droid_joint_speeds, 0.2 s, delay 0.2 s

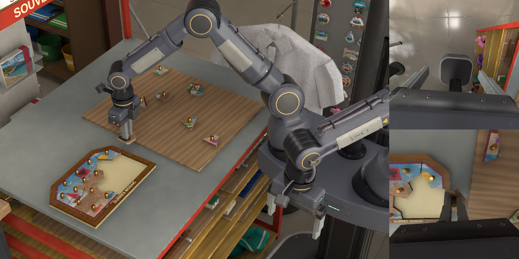R joints 42 28 -18 85 -3 51 24, 317 -605 83, 0 0 -100, -98 -19 0, 10. L joints -30 28 -4 93 -17 70 34, 441 66 236, 0 0 -100, 0 -100 0, 110. Torso joints 529. Base. Camera 1308 476 1281, -60 -49 -63, -62 78 -1

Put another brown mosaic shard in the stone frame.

[-0.01, 0.05, 0.15, -0.07, -0.13, 0.05, -0.53, 1.00, 0.00, 0.00, 0.00, 0.00, 0.00, 0.00, 0.00, 0.00, 0.000, 0.000, 0.000, 0.00]
